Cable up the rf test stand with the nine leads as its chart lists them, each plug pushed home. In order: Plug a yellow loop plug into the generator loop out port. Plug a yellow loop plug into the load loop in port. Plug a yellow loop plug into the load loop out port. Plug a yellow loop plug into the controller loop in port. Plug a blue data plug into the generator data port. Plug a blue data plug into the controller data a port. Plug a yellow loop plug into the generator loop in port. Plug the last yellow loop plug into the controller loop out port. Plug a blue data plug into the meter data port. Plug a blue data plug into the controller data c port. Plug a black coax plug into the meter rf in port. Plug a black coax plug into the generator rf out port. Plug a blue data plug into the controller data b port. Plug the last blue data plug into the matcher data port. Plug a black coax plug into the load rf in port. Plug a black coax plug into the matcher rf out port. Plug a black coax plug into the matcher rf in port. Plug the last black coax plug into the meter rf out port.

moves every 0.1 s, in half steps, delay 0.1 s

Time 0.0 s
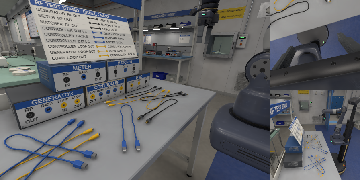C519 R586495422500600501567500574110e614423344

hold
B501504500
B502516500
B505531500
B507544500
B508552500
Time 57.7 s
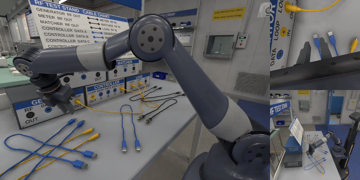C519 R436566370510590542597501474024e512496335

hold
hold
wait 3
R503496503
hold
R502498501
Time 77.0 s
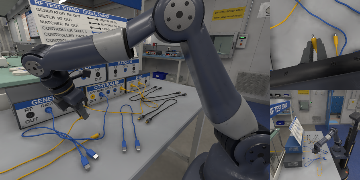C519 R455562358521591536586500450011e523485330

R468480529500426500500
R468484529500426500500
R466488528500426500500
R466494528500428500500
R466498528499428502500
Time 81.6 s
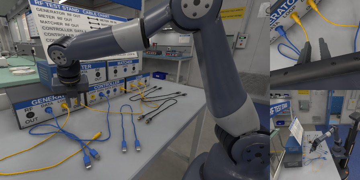C519 R444557368484590540593500537022e533479334

R572508444500570500500
R575508443500572500500
R572510444498570499500
R567520449498564499500
R557530455501556498500
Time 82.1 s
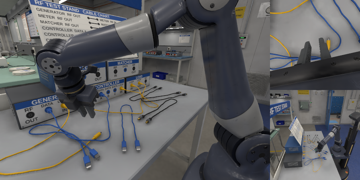C519 R463559353511591541596501473022e536477327

R536538474501534498500
R513536491
R504522499498502499500
hold
R501500502
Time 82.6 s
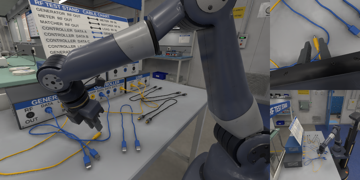C519 R469568348520591538589500453022e534478326

hold
R502500501
R500510500
R499524502
R501530502
R503532503
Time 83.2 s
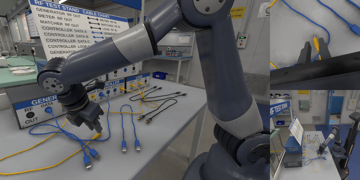C519 R469571349520591537589500454022e532479326

R502528501499502502500
R502520501
R502510501
hold
R502502501500498500478
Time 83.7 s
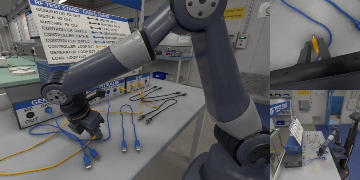C519 R469576349520591537588500453022e530480326

hold
hold
hold
hold
hold
R509498506
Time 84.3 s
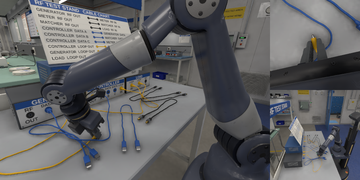C519 R469576349519591538588501453012e530480326

R514488518
R515472522
R509458513
R503462503
hold
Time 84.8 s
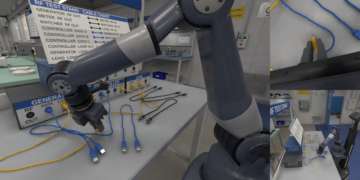C519 R471570352519591537589500453012e534477327

R502496501
hold
hold
R499498512500490500500
R498498524500478500500
R496498538500466500500
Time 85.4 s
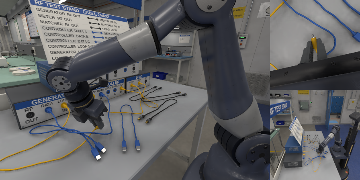C519 R470569354517591539592500461012e535477328

R496498548500456500500
R494498554499450502500
R493494558499446502500
R490482562500444500500
R488470571500440500500
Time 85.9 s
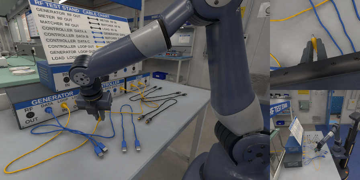C519 R468568367499591542600500501011e541474331

R485454583500436500500
R484446593502432501500
R481462605501428502500
R479492604501432502500
R474518590502450501500
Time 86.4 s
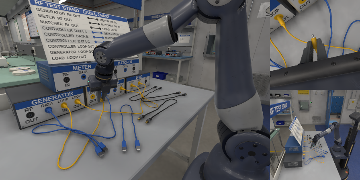C519 R463558392474590534581501559011e549472338

R471532565502472501500
R470532542502488501500
R476522527
R489508512
R497502503
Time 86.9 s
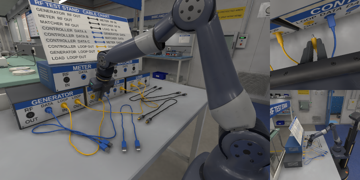C519 R455565406468590530568500573011e541478348

hold
hold
R502498499
hold
R502498499
hold
R502498499
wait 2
R494498507500498500500
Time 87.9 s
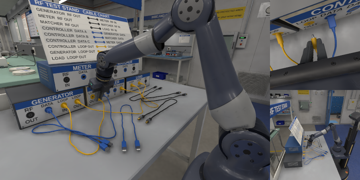C519 R455565406468590530568500573011e540478349

R486498513
R483498518500498500500
R483498516500498500500
R486498515
R488498513
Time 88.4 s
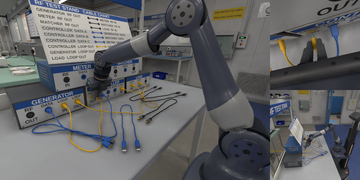C519 R451565409467590529567500574011e537480351

R488498513
R485498517
R480498520
R478498521
R483498516
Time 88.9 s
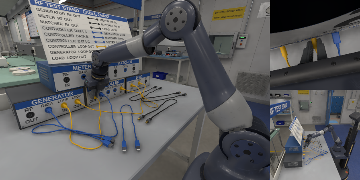C519 R448565412469591528567500574012e534483354

hold
R492498508
R500496500
R502496501
R502496501
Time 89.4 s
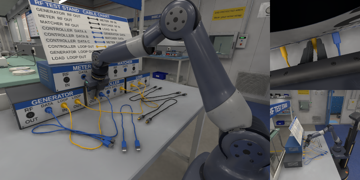C519 R448565412468590529567500574011e534483353

hold
hold
R502496501502500501510
hold
hold
hold
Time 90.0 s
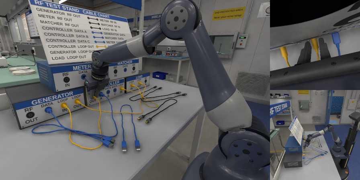C519 R448565412468590530567499574021e534482353

R505490495
R511476490
R525460476499496502500
R545450456498488501500
R548458442498470499500
R536482443500448500500
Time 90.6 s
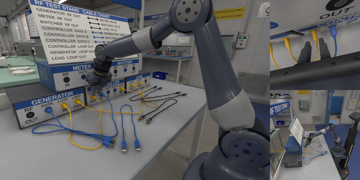C519 R455556405465590527562500579021e545475346

R525500444500432500500
R520504445498428499500
R521504443498426499500
R523502442498426499500
R523502444500426500500
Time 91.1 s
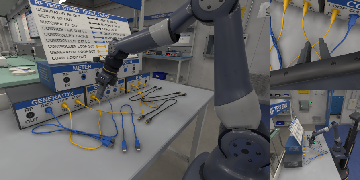C519 R461556391457590504510500599021e551472344

R523502444500426500500
R525502444500426500500
R525504444498428499500
R524504446498428499500
R524502446500426500500
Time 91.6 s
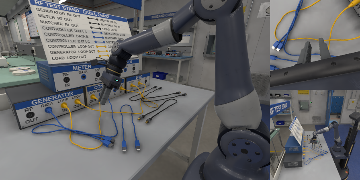C519 R468557374466590474440500580021e551472345

R525502444500426500500
R525504444500428500500
R526504447500430500500
R526502447500428500500
R526502449498428499500
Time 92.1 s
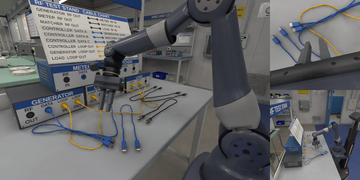C519 R474558361487590459404500530021e548473344

R526504447498426499500
R526504449500428500500
R526502447500428500500
R526502449500428500503
R525502451500428500500
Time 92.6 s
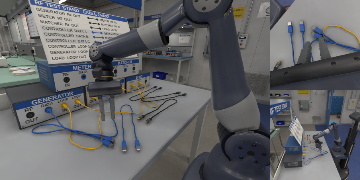C519 R481559347516591461407500462021e543474340

R523508452500432500500
R522518454500438500500
R517528467500452500500
R510536486498476499500
R505532497
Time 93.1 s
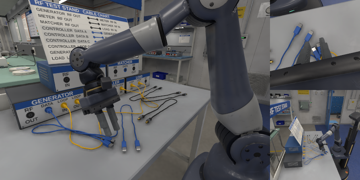C519 R486564335535591477444501417024e541475333

R502516501
hold
hold
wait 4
R501500502
hold
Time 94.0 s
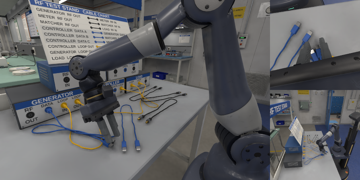C519 R487568334536590477446500416024e539476333

hold
hold
R502512499501500502496
R501528496501498502500
R501532498
R502528501
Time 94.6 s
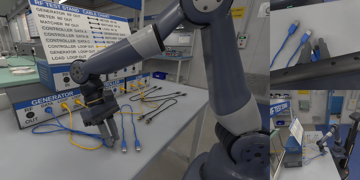C519 R486572334536591478447500415020e538476333

R501520504
R499516504
R499508504
hold
hold
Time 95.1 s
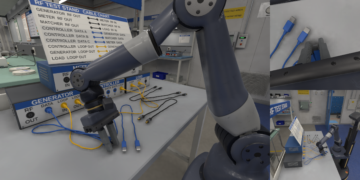C519 R486576335535591478447500415020e535478334

R502498501500500500486
hold
hold
hold
R502500499
R504498493500504500500
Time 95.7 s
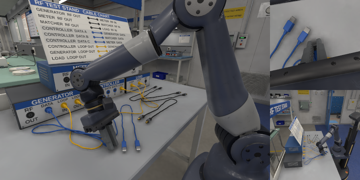C519 R486576335536591478447500415011e535478334

R506498485500508500500
R507498481500510500500
R507498479500512500500
R507498479500512500500
R507498481499510502500
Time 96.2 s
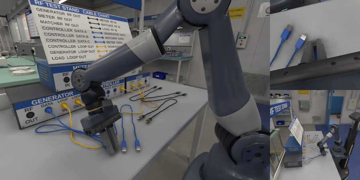C519 R487576330534591475440500420011e536477333

hold
R503498497500502500513
hold
hold
hold
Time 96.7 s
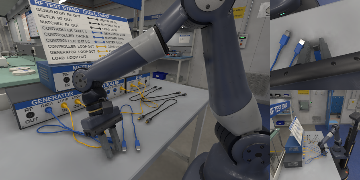C519 R488576328533591474437500422024e538476332

R501500502
R496500507
R488500513
R483500516
R481500518
R483500516
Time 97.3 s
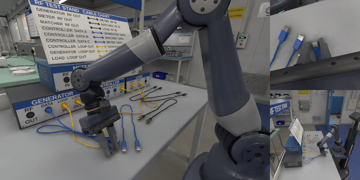C519 R485576330533591474437500422024e536477333

R489502512
R494500507
hold
hold
hold
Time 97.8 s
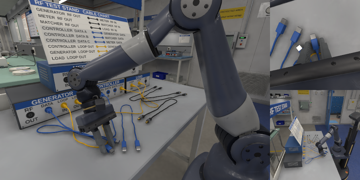C519 R482577333533591474437500422024e533479335

R499500502
R498500501500502500483
hold
R501500502
hold
R502496501
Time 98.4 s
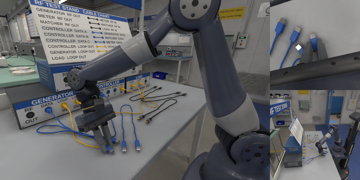C519 R482577333533591474437500423014e533479335

R502482501
R501462502500502500500
R500438508500512500500
R496426515500526500500
R489442528500546500500
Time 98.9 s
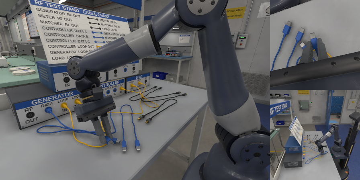C519 R481565335530591471429500429014e538476335

R484466539500562500500
R480476544500570500500
R480476544499570502500
R480476544499570502500
R480478544500570500500
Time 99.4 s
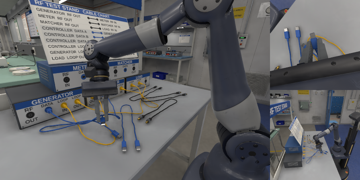C519 R475557346506591458401500485014e544474340

R480478544502570501500
R482476545502570501500
R482476545500568500500
R482476547500570500500
R480476546502570501500
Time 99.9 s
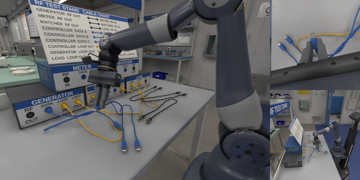C519 R470551357482591462410500543014e550472341

R480476544502570501500
R482478547500570500500
R482476547500570500500
R481476549502572501500
R484476547502572501500
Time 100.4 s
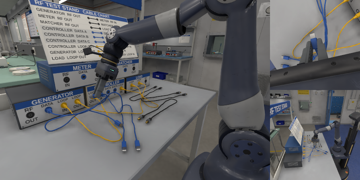C519 R464545370462591481456500590014e556470339

R484476547500570500500
R484476547500570500500
R483476549502572501500
R484476547502570501500
R484478547500570500500
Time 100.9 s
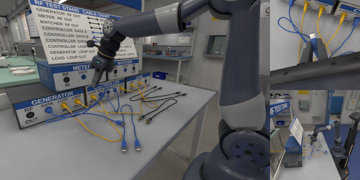C519 R459539383458590509521500598014e556470338

R484478547500568500500
R477484548500558500500
R471494548502544501500
R470502542501526502500
R476504529
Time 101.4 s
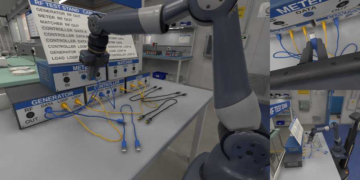C519 R452535396468591529567500575014e547473341

R487502517500500500500
R497500505
hold
hold
hold
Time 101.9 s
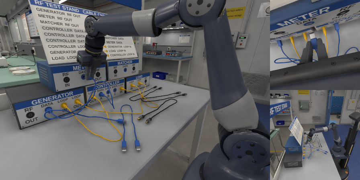C519 R449536399469590529568500574014e542476344

hold
R494500507
R486500515
R483502518
R483502516499500502500
R486500515
R488498513
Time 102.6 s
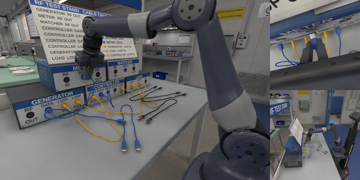C519 R445537402468590529568500574014e538479347

R486498513
R483500518
R482500520
R479500524
hold
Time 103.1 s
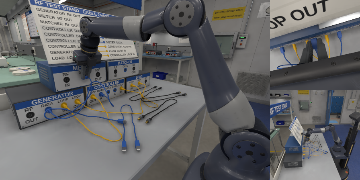C519 R442536405469591528568501574014e534481349

hold
R494500509
R501500502
R504500501
hold
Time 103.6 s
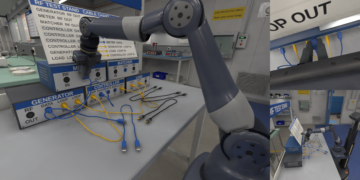C519 R442536405469591528568501574014e535481349

hold
R503498503500502500510
hold
R504498501
R502498499
